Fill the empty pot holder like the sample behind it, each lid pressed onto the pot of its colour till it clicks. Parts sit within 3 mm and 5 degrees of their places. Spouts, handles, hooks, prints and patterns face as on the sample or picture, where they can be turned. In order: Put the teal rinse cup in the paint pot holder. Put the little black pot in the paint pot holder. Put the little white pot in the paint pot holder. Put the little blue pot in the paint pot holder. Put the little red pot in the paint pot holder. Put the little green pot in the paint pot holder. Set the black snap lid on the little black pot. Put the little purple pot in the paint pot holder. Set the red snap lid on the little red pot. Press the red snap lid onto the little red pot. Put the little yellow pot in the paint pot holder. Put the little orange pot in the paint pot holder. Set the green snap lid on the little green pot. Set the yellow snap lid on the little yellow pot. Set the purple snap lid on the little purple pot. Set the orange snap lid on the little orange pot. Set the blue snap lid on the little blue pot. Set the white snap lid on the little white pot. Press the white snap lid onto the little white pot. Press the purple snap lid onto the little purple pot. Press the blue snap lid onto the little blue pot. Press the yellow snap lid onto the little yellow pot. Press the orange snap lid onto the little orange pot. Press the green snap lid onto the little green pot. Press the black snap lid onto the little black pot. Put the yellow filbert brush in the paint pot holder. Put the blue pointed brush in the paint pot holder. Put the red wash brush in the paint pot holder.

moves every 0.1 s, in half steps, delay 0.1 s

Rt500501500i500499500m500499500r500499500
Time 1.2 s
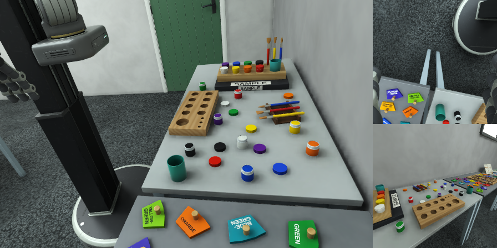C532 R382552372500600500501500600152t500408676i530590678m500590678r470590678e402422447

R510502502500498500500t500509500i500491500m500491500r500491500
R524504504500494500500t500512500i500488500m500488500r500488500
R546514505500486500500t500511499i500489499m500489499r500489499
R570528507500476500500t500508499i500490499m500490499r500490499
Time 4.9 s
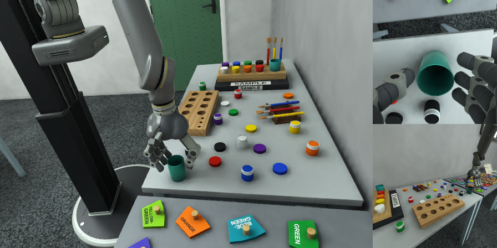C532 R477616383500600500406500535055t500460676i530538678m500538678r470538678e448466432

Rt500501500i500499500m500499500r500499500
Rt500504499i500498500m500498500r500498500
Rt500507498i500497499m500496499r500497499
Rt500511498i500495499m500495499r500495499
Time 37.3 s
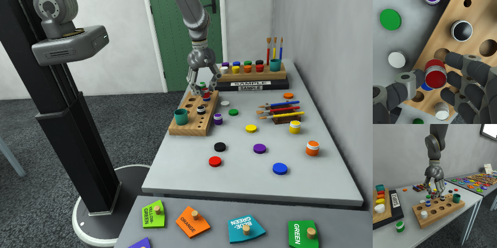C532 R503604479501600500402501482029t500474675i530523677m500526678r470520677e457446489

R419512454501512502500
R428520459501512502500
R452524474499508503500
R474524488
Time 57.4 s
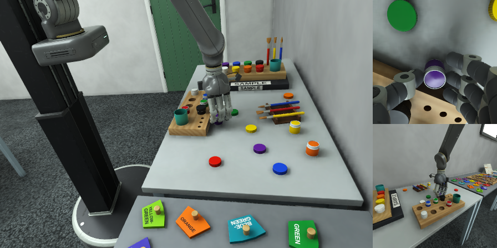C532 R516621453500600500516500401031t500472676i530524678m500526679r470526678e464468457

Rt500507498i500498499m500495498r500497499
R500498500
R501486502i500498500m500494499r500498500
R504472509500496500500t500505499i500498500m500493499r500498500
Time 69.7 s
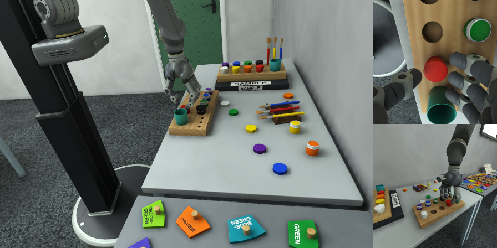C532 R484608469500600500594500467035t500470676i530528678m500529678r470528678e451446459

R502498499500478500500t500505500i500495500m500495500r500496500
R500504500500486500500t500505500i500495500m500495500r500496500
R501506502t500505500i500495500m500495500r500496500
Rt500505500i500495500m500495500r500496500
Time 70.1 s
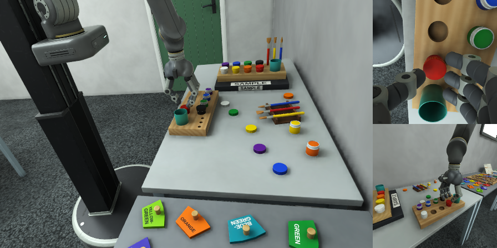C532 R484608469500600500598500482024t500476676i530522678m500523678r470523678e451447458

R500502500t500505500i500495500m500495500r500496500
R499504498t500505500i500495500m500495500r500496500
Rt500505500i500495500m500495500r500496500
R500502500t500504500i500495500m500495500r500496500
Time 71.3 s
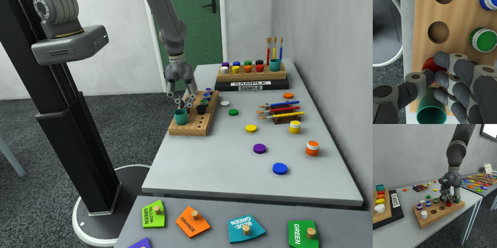C532 R484611469500600500598500482000t500489675i530507678m500509678r470509678e453449459

Rt500504498i500497499m500496499r500500499
Rt500507497i500496498m500494498r500499499
R500524500m500495499
R500514500
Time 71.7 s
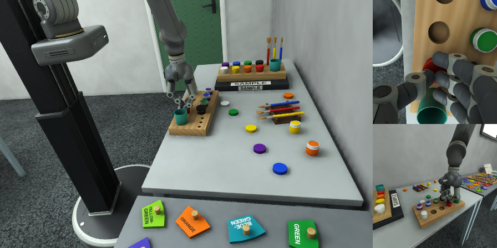C532 R484611469500600500598500482000t500489675i530504677m500509677r470508677e453449459

R502500499
R500476500
R500450500
R498436501e454458482
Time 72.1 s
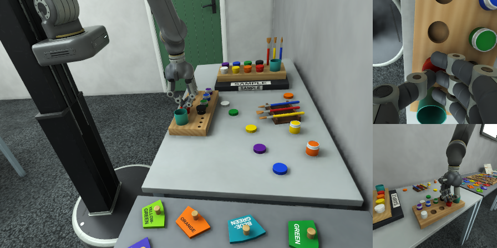C532 R484607469500600500598500482000t500490675i530503676m500509678r470507677e449445458

R500440500
R500466500
R500490500
hold
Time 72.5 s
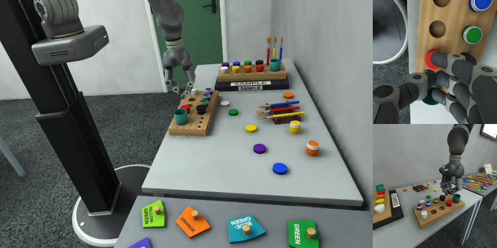C532 R484597469500600500598500482000t500490675i530503676m500509678r470507677e443439456

Rt500503499i500501500m500496498r500501500
Rt500501500i500502501m500497499r500502501
Rt500501500 B500500494
Rt500501500m500498499 B500500483
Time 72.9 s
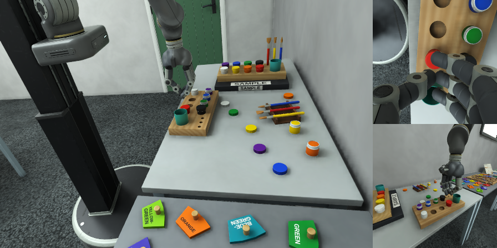C532 R484597469500600500598500481000t500490675i530504677m500509678r470508677e442439455

Rt500501499r500501500 B500500470
B500500458
R499500498m500497499 B500500448
R499500498 B500500440
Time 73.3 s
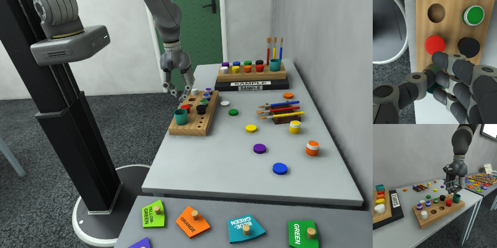C532 R481597457500600500596500471000t500489675i530504677m500510678r470509677e438439446

B500500434
R499500498 B500500429
B500500425
B500500425
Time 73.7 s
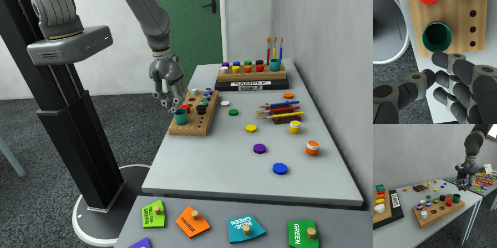C532 R471597433500600500588500452000t500489675i530504677m500509678r470509677e426439431

B500500426
B500500429
B500500434
B500500441
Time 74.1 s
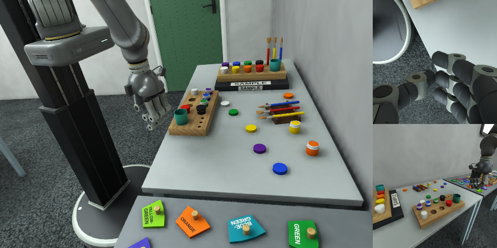C532 R456597411500600500575500433000t500489675i530504677m500509678r470509677e412439420

B500500450
B500500460
R501500502 B500500471
B500500483
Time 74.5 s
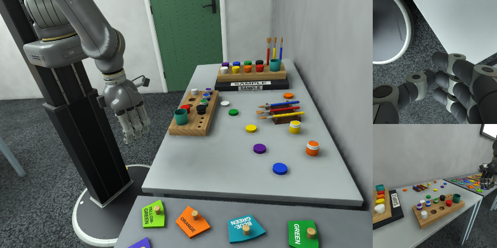C532 R443597398500600500564500423000t500489675i530504677m500509678r470509677e402439414

R503500501 B502500494
R503500501 B510500500
B522500501
B536500501
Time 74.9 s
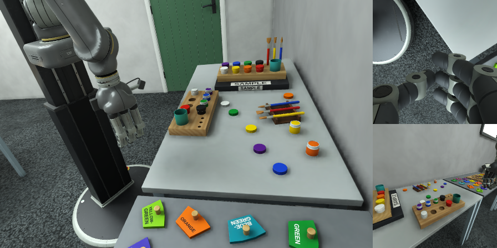C532 R444597396500600500563500422000t500489675i530504677m500509678r470509677e405439411

B547500500
B555500500
B558500500
B559500500
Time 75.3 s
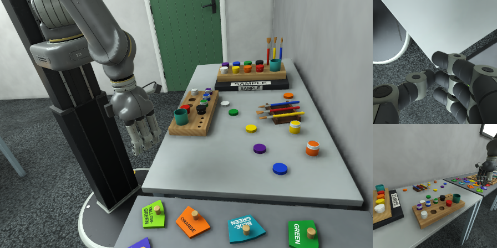C532 R461597381500600500563500422000t500489675i530504677m500509678r470509677e423439396

B556500500
B550500500
B540500500
B528500500
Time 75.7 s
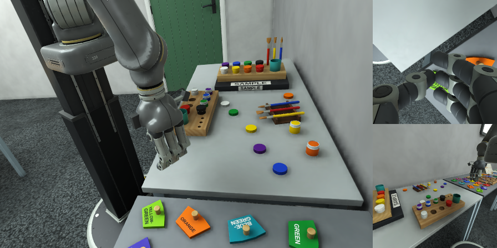C532 R479598365500600500563500422000t500489675i530504677m500509678r470509677e440439381

B515500500
hold
hold
hold
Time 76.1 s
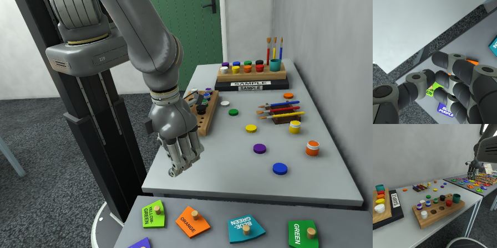C532 R483598362500600500563500422000t500489675i530504677m500509678r470509677e443439378

hold
hold
hold
hold
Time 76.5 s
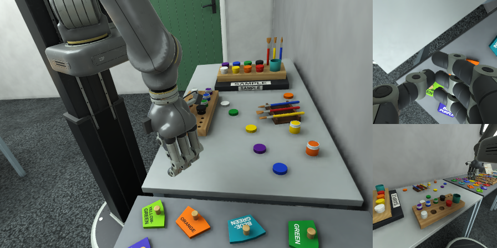C532 R483597362500600500563500422000t500489675i530504677m500509678r470509677e443439379

R500498500e492504506
Re485506509
Re484508512
Re484510512
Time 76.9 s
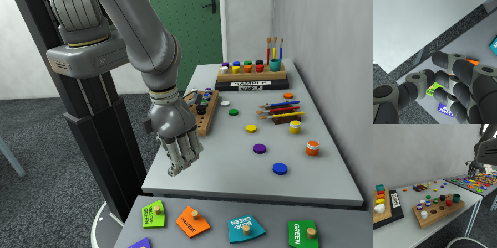C532 R483597362500600500563500422000t500489675i530504677m500509678r470509677e440441380

Re480512514
Re479514516
Re478516519
Re479518521
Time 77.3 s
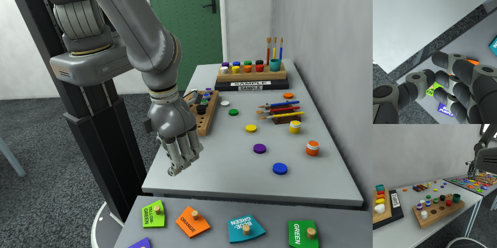C532 R483597362500600500563500422000t500489675i530504677m500509678r470509677e436444384

Re480518523
Re480520523
Re480520523
Re481520525
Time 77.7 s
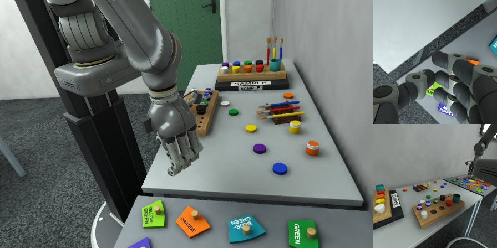C532 R483597362500600500563500422000t500489675i530504677m500509678r470509677e431448389

Re482522524
Re482522524
Re487522524
Re490520520
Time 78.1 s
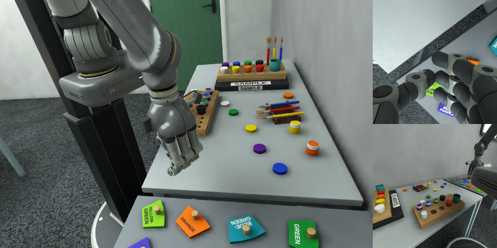C532 R483597362500600500563500422000t500489675i530504677m500509678r470509677e428452395

Re492516517
R500502500e494514511
Re495512509
hold
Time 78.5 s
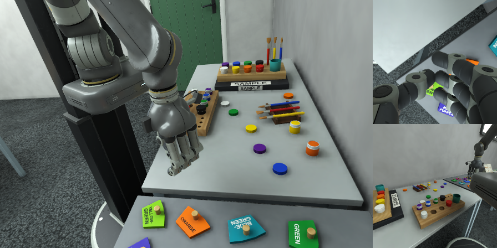C532 R483597362500600500563500422000t500489675i530504677m500509678r470509677e426455398

hold
hold
hold
hold
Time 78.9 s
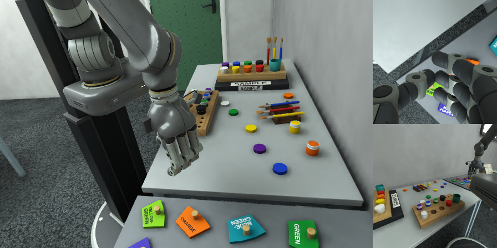C532 R483597362500600500563500422000t500489675i530504677m500509678r470509677e426456399

R516498510i500501500r500501500
R534496521500498500500t500495501i500508501m500505500r500507501
R559500536500494500500t500484501i500517501m500510500r500516501
R578506548500492500500t500479501i500523501m500517500r500521501
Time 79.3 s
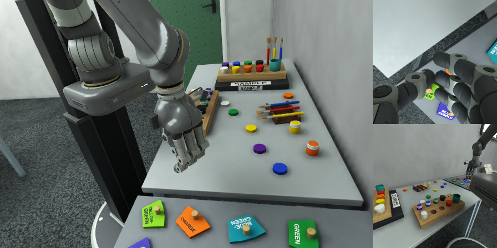C532 R490597367500600500564500423005t500484676i530511678m500513678r470516678e430456399

R587510554500490500500t500481500i500521500m500517500
R592510559500490500500i500513500m500514500
R593512558500490500500e554526488
R593514558500490500500t500498500
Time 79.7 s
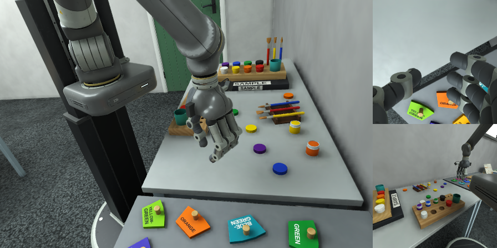C532 R510599379499600500570500429041t500466676i530531678m500531678r470531679e443460396

R591514557501490497500
R591514557501490497500
R592516559500490500500
R593516556500490500500
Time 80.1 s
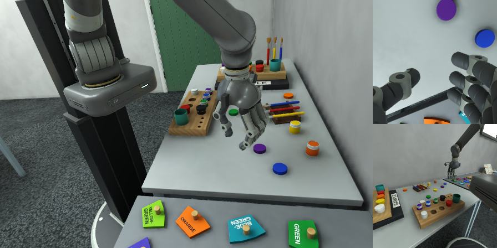C532 R531603392499600500575501434043t500466676i530532678m500532678r470532679e458467396

R591516557499490498500e567538502
R589516558499490498500
R592516559501490497500
R593516558501490497500
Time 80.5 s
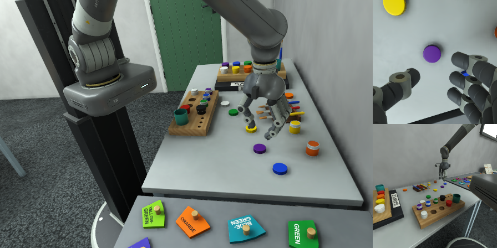C532 R551606405499600500580501440043t500466676i530532678m500532678r470532679e474477398

R593516556499490498500
R590518555499490498500
R588518556499490498500
R581518550499492498500e557558528
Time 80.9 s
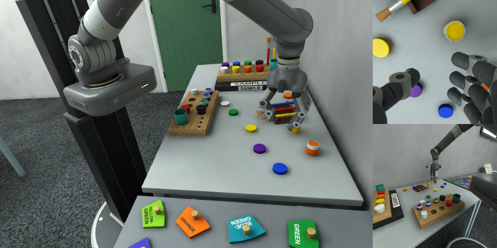C532 R571610418499600500585501447043t500466676i530532678m500532678r470532679e489489405

R562518537499494498500
R540514523
R519506511501498497500
R504502503
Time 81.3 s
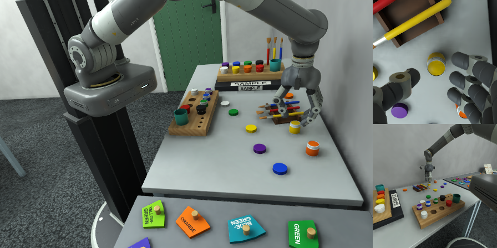C532 R581613424499600500586501449043t500466676i530532678m500532678r470532679e496497408

hold
hold
hold
R500512500
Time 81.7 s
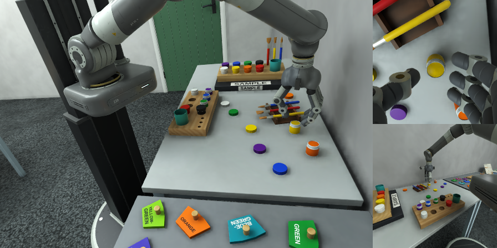C532 R581613424500600500586500449043t500466676i530532678m500532678r470532679e496496408

R502524499
R502532499
R500532500t500504500i500496500m500496500r500495499
R500522500t500505500i500495500m500495500r500494499
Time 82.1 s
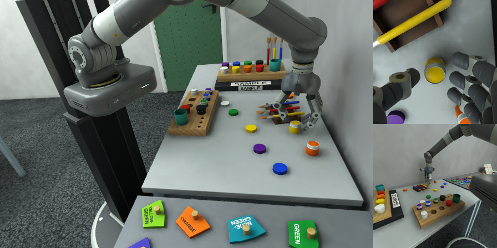C532 R581620424500600500586500449042t500466676i530531678m500531678r470531678e498500408

R500510500t500505500i500495500m500495500r500494500
Rt500505500i500495500m500495500r500495500
Rt500505500i500495500m500495500r500496500
Rt500503500i500498500m500498500r500499500
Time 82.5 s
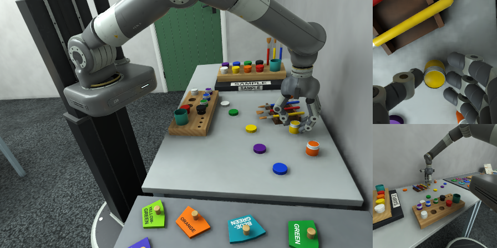C532 R582621424500600500586500449030t500472676i530525678m500526678r470524678e498501408

Rt500505498i500498499m500498499r500499499
Rt500507497i500498499m500496498r500498499
hold
R498498501i500498500m500493499r500497500
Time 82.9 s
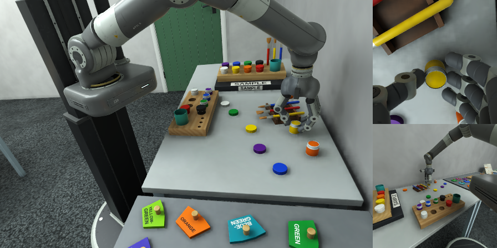C532 R582621424500600500586500449029t500475675i530522677m500527678r470522677e498501408

R496484502t500505499
R490468507
R470460525m500492498
R446460545500498500500t500505499i500499499
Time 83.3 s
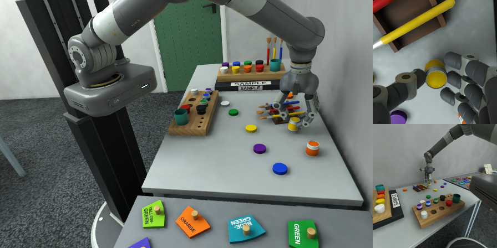C532 R578615427500600500586500449028t500475675i530521677m500527679r470520677e495495409

R430466557i500499500r500499500e463436511
R421472563498498501500e462440513
R419476567t500504499
R419480567501498502500
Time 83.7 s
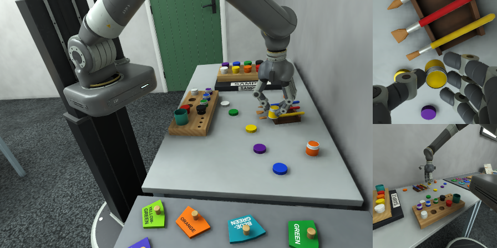C532 R562609440501600499587499451028t500475675i530520677m500527679r470519677e487481412

R418482569501496502500t500503500m500493498
R417484568r500501500
R417484568501498502500i500501500m500494498
R419484567t500502499e469464523
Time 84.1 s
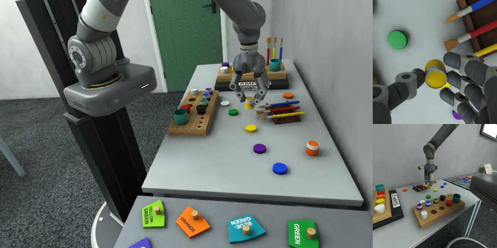C532 R543605455501600499588499453029t500474676i530520677m500526679r470520677e479470419

R419486567501498502500r500501500
R419488567501496502500t500501500m500495499
R418490569i500501500
R418492569501498502500t500504499i500500501m500494498
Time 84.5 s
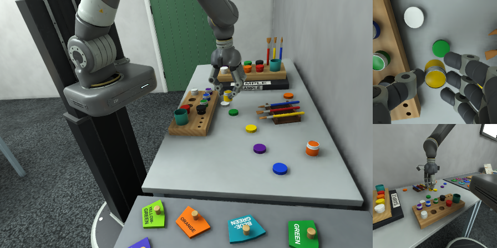C532 R525602471501600499589499454029t500473676i530521677m500526678r470521677e471462427

R417494568
R419496567501498502500i500499500e478482533
R420500569501496502500t500504499i500500499m500495499e484486532
R419506567t500503499m500496499e489488538
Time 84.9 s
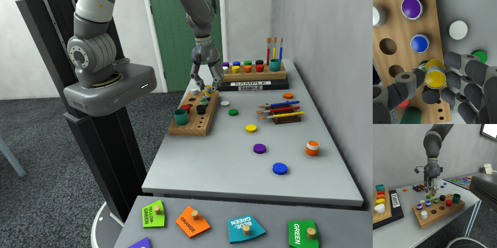C532 R506602486500600500590499456029t500474676i530521678m500526678r470521677e466457436

R424518564i500501500e500496542
R433530556500498500500m500495498e511504543
R457536536t500504499e522512534
R479534516i500499500m500494499e525514521
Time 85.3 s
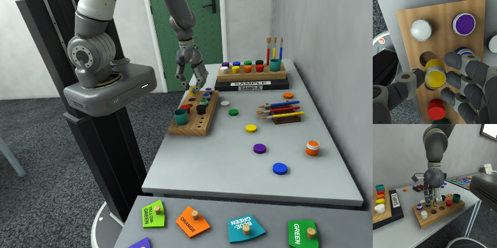C532 R492607497501600499590499457029t500474676i530522678m500526678r470521677e468458445

R494520505503500501500m500494499e516508510
hold
hold
Rm500495498
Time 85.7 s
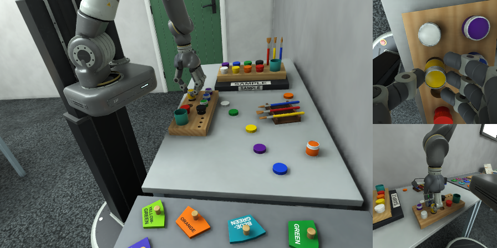C532 R491610498500600500590500457029t500474676i530521677m500526679r470521677e470459447

Rt500503499i500501500
R500506500499500498500
R500510500498500496500m500495499
R500512500m500494499
R500512500499500498500t500504499
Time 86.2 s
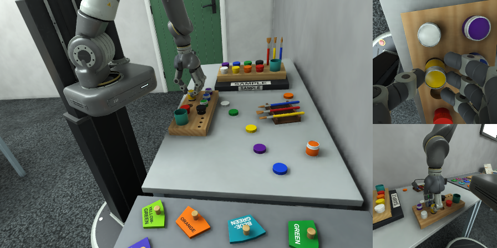C532 R491612498502600499590498457029t500474676i530521677m500526678r470521677e471460449

R500518500i500499500
R498522501t500503499m500496499
R500516500t500501500i500499500m500499500
R500506500t500499500i500501500m500501500r500501500
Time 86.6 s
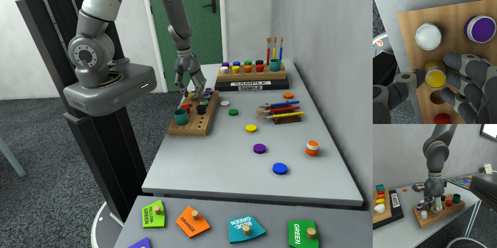C532 R491616498502600499590498457029t500474676i530521677m500526679r470521677e473462452

Rt500497500i500503500m500502500r500503500
Rt500496500i500505500m500503500r500504500
Rt500495500i500506500m500504500r500505500
Rt500496500i500506501r500506501
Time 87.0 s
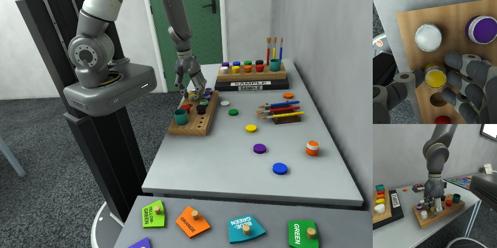C532 R491616498502600499590498457034t500471676i530524677m500529679r470524677e473462452

R499500498i500505501r500505501
Rm500500499r500504500
Ri500502500
R500498500
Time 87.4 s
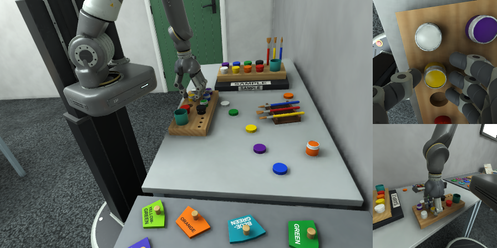C532 R491616498502600499590498457039t500468676i530529678m500531678r470529678e473462452

R500484500r500501500
R505468496t500498500i500502500m500502500r500502501
R518464478
R537470456
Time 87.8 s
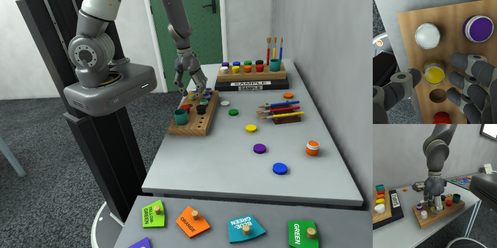C532 R492611497503600499590497457041t500467676i530531678m500531678r470531678e469459448

R554480437r500501500
R565488426
R567492422e506510442
R569496421
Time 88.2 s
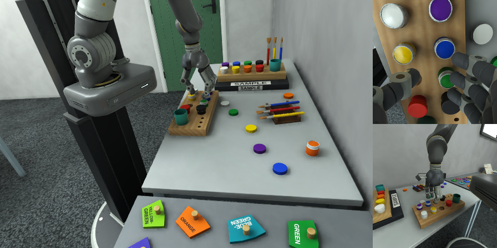C532 R505607483502600499590498457043t500466676i530532678m500532678r470532678e468459435

R571498420
R566500420498500501500
R566502420
R569502421500500500500
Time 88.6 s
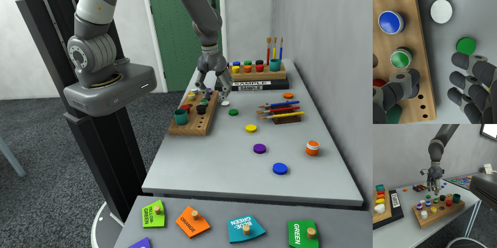C532 R520607465501600499590498457043t500466676i530532678m500532678r470532678e471462425

R569502421
R568504419e517530452
R567504422
R567504422500500500500
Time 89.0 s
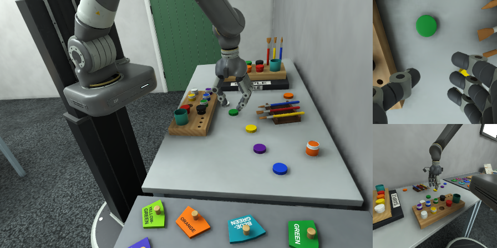C532 R536608447501600500590499457043t500466676i530532678m500532678r470532678e475469414

R569504421
R569506421
R569506421
R569506421e523544465
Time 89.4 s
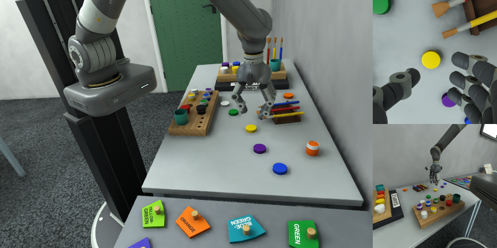C532 R551609430500600500590500457043t500466676i530532678m500532678r470532678e480477406

R569506421
R567506422500500500500
R567506422
R567506422
